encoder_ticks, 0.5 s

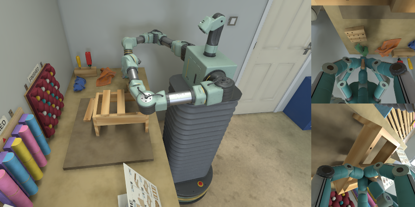R joints 84 73 -83 110 -80 77 103, 433 -256 254, 5 67 -74, 5 74 67, 3, tips 0 -8 131, 9 4 132, -9 4 132. L joints 80 0 -71 90 -116 77 90, 435 -240 279, -7 -68 -73, 89 29 -35, 18, tips 0 17 147, 15 -9 147, -15 -9 146. Torso joints 425. Base. Camera 556 828 900, -22 -75 -63, -97 24 6
3009,2874,1109,3302,1143,2928,3218,3,0,-8,131,9,4,132,-9,4,132,2953,2045,1235,3071,725,2929,3067,18,0,17,147,15,-9,147,-15,-9,146,425,0,0,2048

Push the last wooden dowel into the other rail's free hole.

3009,2874,1109,3301,1144,2929,3217,0,0,-6,130,3,3,128,-3,3,128,2953,2045,1235,3071,725,2930,3067,3,0,9,147,7,-4,147,-8,-4,147,425,0,0,2048
